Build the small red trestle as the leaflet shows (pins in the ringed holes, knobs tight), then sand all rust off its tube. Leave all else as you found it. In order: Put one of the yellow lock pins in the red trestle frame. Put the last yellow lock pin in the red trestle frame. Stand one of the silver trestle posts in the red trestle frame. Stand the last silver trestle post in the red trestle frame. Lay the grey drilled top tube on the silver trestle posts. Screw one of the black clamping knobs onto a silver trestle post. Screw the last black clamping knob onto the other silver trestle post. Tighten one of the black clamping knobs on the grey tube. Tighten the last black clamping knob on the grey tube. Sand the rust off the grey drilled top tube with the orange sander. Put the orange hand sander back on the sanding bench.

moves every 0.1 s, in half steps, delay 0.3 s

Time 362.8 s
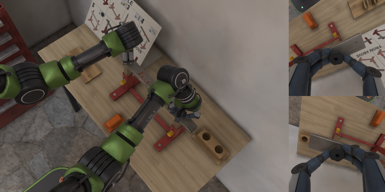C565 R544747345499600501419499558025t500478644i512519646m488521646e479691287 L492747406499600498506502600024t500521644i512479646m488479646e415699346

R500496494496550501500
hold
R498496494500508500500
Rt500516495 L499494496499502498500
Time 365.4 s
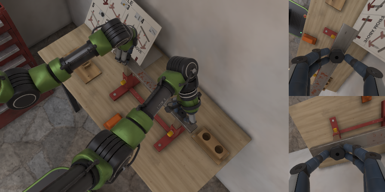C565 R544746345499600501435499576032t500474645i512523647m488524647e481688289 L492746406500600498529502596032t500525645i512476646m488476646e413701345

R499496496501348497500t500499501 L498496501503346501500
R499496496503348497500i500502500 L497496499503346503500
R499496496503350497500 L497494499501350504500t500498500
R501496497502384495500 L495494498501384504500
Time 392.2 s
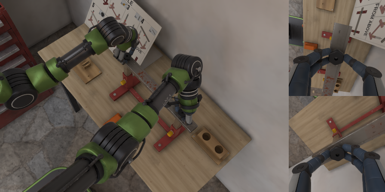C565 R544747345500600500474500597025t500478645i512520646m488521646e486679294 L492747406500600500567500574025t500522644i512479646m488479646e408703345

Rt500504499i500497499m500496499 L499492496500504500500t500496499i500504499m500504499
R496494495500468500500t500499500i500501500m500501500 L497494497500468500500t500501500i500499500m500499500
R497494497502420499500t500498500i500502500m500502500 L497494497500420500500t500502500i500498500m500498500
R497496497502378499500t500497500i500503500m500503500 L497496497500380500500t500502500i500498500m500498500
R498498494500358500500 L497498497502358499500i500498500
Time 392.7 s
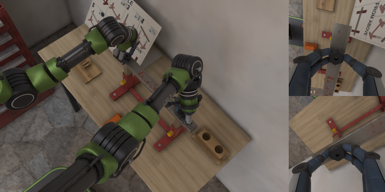C565 R544747345500600500476500597027t500477645i512521646m488522647e486679294 L492747406500600500568500573027t500523645i512479646m488478646e408703345

R498500494499350498500 L499498498502350499500
R499498496499348496500i500502500m500501500 L500498500503346501500
R499498496499346496500 L500498500503346501500t500499499
R499496496501346496500t500499500m500501500 L498496501503346501500
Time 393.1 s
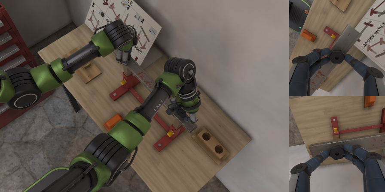C565 R544747345499600501425498567033t500474645i512524647m488525647e478692286 L491747406500600499516501599032t500526645i512476646m488476646e415699346

R499498496501346497500 L497496499503346503500
R501496497503356497500 L496494499503354503500
R502496499503394497500 L494494500501392504500
R502496499503438497500 L494494500501436504500
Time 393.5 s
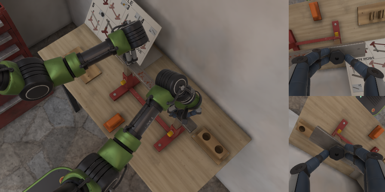C565 R544747345498600499400498491035t500473645i512526647m488526647e473701275 L492747406501600499439502579032t500525644i512476646m488476646e427688351

hold
R497498497502490499500
L495496498t500500501i500499500m500499500
Lt500501501m500498500
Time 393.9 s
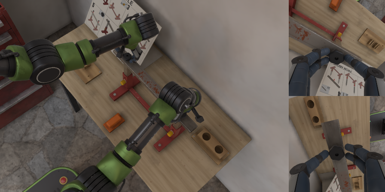C565 R544746345500600500420500440035t500473645i512526647m488526647e472703271 L492747406500600500406500535032t500525644i512476646m488476646e434677357

Li500498500
Rt500504500i500496500m500495499 Lt500498501i500504500m500504500
R498500501500504500500i500495500m500494499 L497500499499504498500t500496500
R498500501500506500500t500504500i500495500 L497500499499506498500t500496500i500505500
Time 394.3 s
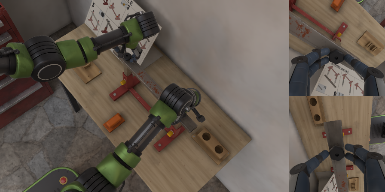C565 R544746345500600500421500438035t500473645i512526647m488526647e472703270 L491746406499600500406499533033t500526645i512475646m488475646e434677357

R498500501500508500500t500499500i500499500m500501500 L497500499500510500500i500502500m500501500
R497500499500516500500t500506498i500496499m500496499 L497498497500516500500t500491497i500507498m500507498
R497500499498550501500t500512496i500492497m500491497 L499498496500550500500t500484494i500512496m500512496
R499498498498588501500t500514496i500491497m500489497 L499498498499588498500t500482493i500514495m500514495
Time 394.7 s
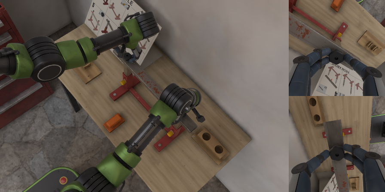C565 R544747345500600500420500440029t500476645i512521647m488522646e472703271 L492747406500600500406500535028t500523645i512478647m488478647e434678357

R499498498500620500500t500511496 L497498499500620500500t500482493i500514495m500515495
R497498499500636500500t500513496i500491497m500489497 L496498499502636499500
R497496499499644498500t500514495i500489496m500488496 L496498499502644499500
R499496498499646498500t500516494i500488496m500486496 L497496499502646499500
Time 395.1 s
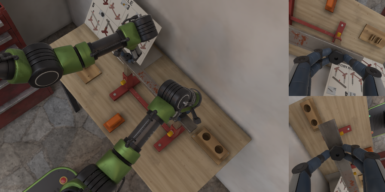C565 R544747345499600500404499472025t500478644i512520646m488521646e472701274 L492747406500600499425501566025t500521644i512480646m488479646e429685353

R499496498497646497500 L497496499502646499500
R499496498497646497500 L497496499504644499500
R499496498497646499500 L497498499503644497500
R499496496497640499500 L500496500503638497500
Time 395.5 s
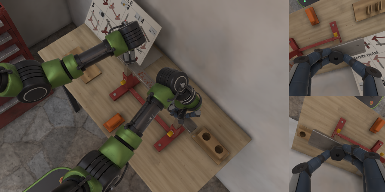C565 R544747345499600501411498545024t500479644i512520646m488521646e476694283 L492747406499600498491502600024t500521644i512480646m488479646e418697347

R498496494497604499500 L500496500503602497500
hold
L500496500501526497500
R498496494498510501500t500513496i500490497m500488496
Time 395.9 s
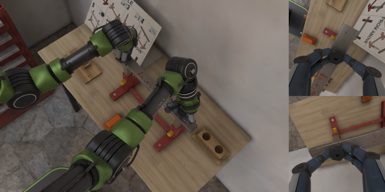C565 R544747346500600501463499593024t500479644i512520646m488521646e484682293 L492747406499600500559501581024t500521644i512480646m488479646e409702345

R498496494t500510497i500492498m500491497
hold
hold
hold
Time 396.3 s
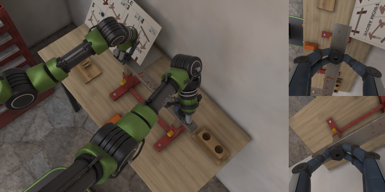C565 R544747345500600500474500597025t500478644i512520646m488521646e486679294 L492747406500600500567500574024t500521644i512480646m488479646e408703345

hold
hold
R499498496 L499498496
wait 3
R499498496500506500500t500507498i500494498m500493498 L499498498500506500500t500487496i500511497m500511497
Rt500503499i500498499m500497499 Lt500496499i500504499m500504499
R499498496500468500500t500499500i500501500m500501500 L497498499500468500500t500501500i500499500m500499500
R499498498502420499500t500498500i500502500m500502500 L497500497500420500500t500502500i500498500m500498500
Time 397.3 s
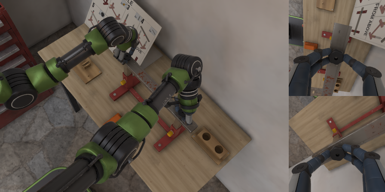C565 R544747345500600500474500597025t500478644i512520646m488521646e486678295 L492747406500600500567500574024t500521644i512480646m488479646e408703345

R497500497500378500500t500498500i500502500m500502500 L497500497500378500500t500502500i500497500m500497500
R496498495500358500500m500502500 L499498498502358499500
R498498494499350498500i500501500 L499496498502350499500
R499496496499348498500 L500496500504346501500
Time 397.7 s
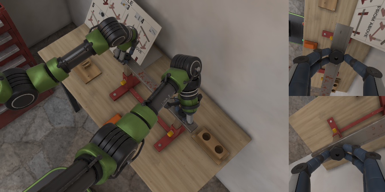C565 R544747346500600501455499590029t500476645i512522646m488523646e483685291 L492747406499600499552501586029t500524645i512478646m488477646e411702345

R499498496501346497500 L498496501503346501500t500500499
R499498496501346497500 L498496501503346503500
R499498496501346497500 L498496501503346501500
R499496498502356495500 L497494499503354503500t500499500
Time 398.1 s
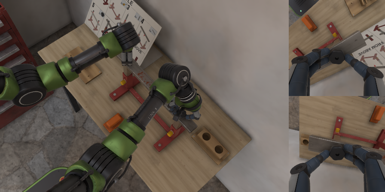C565 R544747346498600500405498532031t500475645i512523646m488524646e475697281 L492747406501600498476502597032t500525645i512476646m488476646e421694348

R502496499502394495500 L494494500501392504500
R502496499503438497500 L493492498501436504500
hold
R497498497502490499500
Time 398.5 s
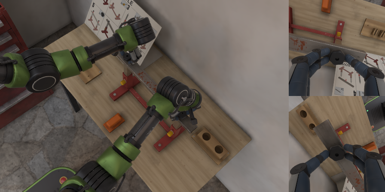C565 R544747345499600499411498454032t500475645i512524646m488525646e472703272 L492747406501600500414501550033t500526644i512476646m488476646e432680355

R497498497t500499500i500502500m500501500
Lt500500501i500499500m500499500
Lt500501501
Rt500499501 Li500498500
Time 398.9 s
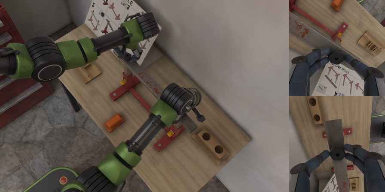C565 R544747346500600500421500439032t500475645i512524646m488525646e472703271 L492747406500600500406499533032t500525644i512476646m488476646e434677357

Rt500499501 Lt500502500m500499500
L497500499
R496500501 Lt500501500
hold
hold
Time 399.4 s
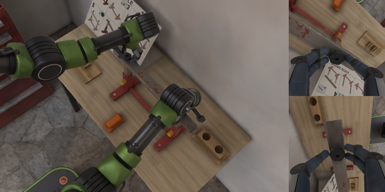C565 R544747345500600500421500438035t500473645i512525646m488525646e472703271 L492747406499600500406499533035t500527645i512474646m488474646e434677357

hold
hold
R499498496500502500500t500505500i500496500m500496500 L496498499499504498500t500496500i500505500m500504500
R499496496500506500500 L496496499499506498500
R499496496500510500500t500505500m500496500 L493496498500508500500t500496500m500504500
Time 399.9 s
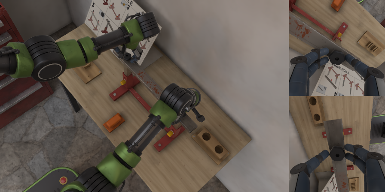C565 R544747346500600500421500438035t500473646i512525646m488525646e472703271 L492747406500600500406499533036t500527645i512474646m488474646e434676357

R497496499500518500500t500501500i500496500m500496500 L495496498500516500500t500496500i500504500m500504500
R497498499500550500500t500507498i500496499m500495499 L497498497500550500500t500495499i500505499m500504499
R497498497500588500500t500514494i500491497m500490496 L497498499500590500500t500490496i500509497m500507497
R499498496500620500500t500517494i500490497m500489496 L497498499500620500500t500487495i500510496m500509497
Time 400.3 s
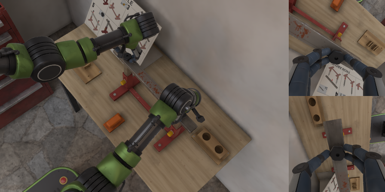C565 R544747346500600500419500442028t500477646i512522646m488523647e472703271 L492747406500600500407500537028t500523645i512478647m488478646e433678357

R499496498499636498500t500516494i500490497m500488496 L496498499502636499500t500487495i500510496
R499496498499642498500t500517494i500488496m500487496 L496496499502642499500t500486495i500511496m500510497
R500496500499644498500m500486496 L496496499502644499500t500485495i500512496m500511497
R499496498497646499500 L496496499502644499500t500484494i500513495m500512496
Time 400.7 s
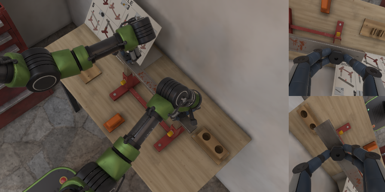C565 R544747345499600500401499490025t500479645i512521646m488522646e473700276 L492747406500600499438501579025t500522644i512479646m488479646e426688351

R499496498497646499500 L497496499504644499500t500483494i500515495m500513496
R499496496497646499500 L497496499504644499500
R499496496497638499500 L497496499504638499500
R498494494496604499500 L498496501503602497500
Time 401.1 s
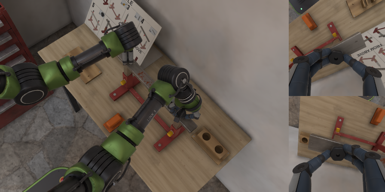C565 R544747345499600501421498561025t500479645i512521646m488521646e478691286 L492747406500600498510502599025t500521644i512479646m488480646e415699346

L498496501501560497500
hold
hold
Rt500510497i500492498m500491497
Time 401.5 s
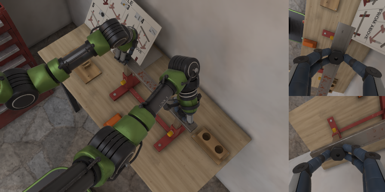C565 R544747346500600500470500595025t500479645i512521646m488522646e485680294 L492747406500600500565500576025t500522644i512479646m488480646e409703345

Ri500493498
R496496495500502500500t500508498i500494499m500493498 L497496499500502500500t500487496i500511497m500510497
R497496497500508500500t500503499i500498499m500498499 L497496499500508500500t500496499i500504499m500503499
R497496497500504500500t500500499i500501500m500501500 L497496499500504500500t500501500i500499500m500499500
